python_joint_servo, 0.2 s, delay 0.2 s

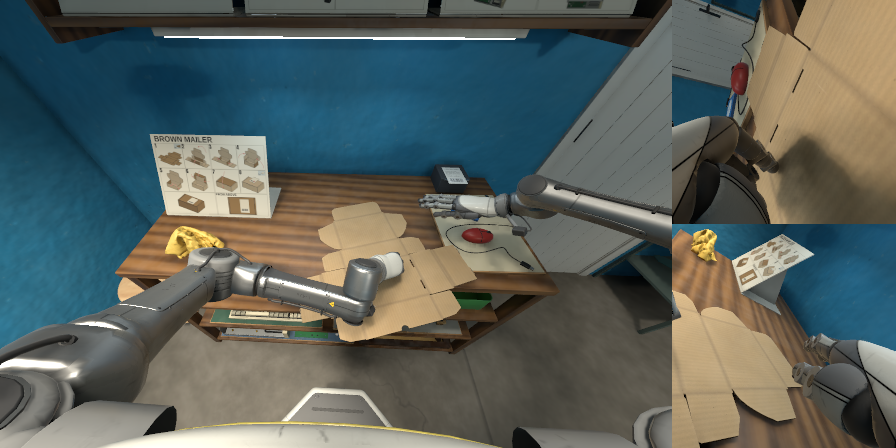R joints 51 76 -64 98 126 -33 -55, 633 -334 922, 13 23 -97, 48 84 26, 40, tips 30 105 101, 29 155 104, 5 166 110, -19 157 105. L joints 49 19 -88 107 -3 -67 31, 521 -123 837, 55 14 -82, -32 95 -5, 74, tips 9 10 133, 16 -112 134, 7 -47 80, -11 -43 71. Torso joints 762. Base. Head 3 47. Camera 135 1 1459, 67 3 -74, 5 -100 0
right.servo_j([0.885, 1.335, -1.119, 1.717, 2.205, -0.570, -0.955])
right.gripper.move(0.040)
right.move_thumb(0.030, 0.105, 0.101)
right.move_index(0.029, 0.155, 0.104)
right.move_middle(0.005, 0.166, 0.110)
right.move_ring(-0.019, 0.157, 0.105)
left.servo_j([0.857, 0.335, -1.534, 1.874, -0.049, -1.168, 0.541])
left.gripper.move(0.074)
left.move_thumb(0.009, 0.010, 0.133)
left.move_index(0.016, -0.112, 0.134)
left.move_middle(0.007, -0.047, 0.080)
left.move_ring(-0.011, -0.043, 0.071)
torso.move(0.762)
base.move(0.000, 0.000, 0.000)
head.move(0.046, 0.827)

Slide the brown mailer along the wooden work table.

right.servo_j([0.886, 1.332, -1.120, 1.714, 2.204, -0.572, -0.953])
right.gripper.move(0.039)
right.move_thumb(0.030, 0.104, 0.102)
right.move_index(0.029, 0.155, 0.105)
right.move_middle(0.005, 0.165, 0.111)
left.servo_j([0.842, 0.366, -1.542, 1.870, -0.069, -1.114, 0.530])
left.move_middle(0.007, -0.047, 0.081)
